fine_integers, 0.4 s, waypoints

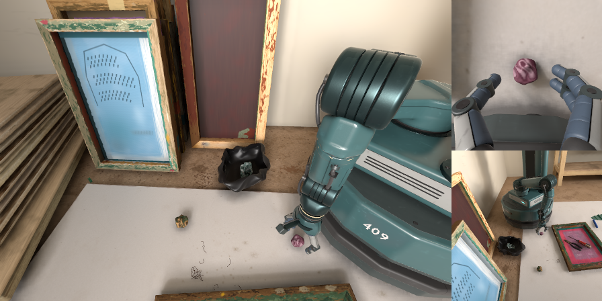R 121 305 43, 0 0 -100, 96 -28 0, 61, tips 0 -39 123, 10 36 123, -10 35 123. Camera 42 639 622, 57 -49 -66, -66 -75 -1
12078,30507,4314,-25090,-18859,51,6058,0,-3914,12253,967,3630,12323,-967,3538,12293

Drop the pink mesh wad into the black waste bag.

12084,30483,2899,-25078,-18860,37,3369,0,-2915,12204,967,1716,12329,-967,1642,12300
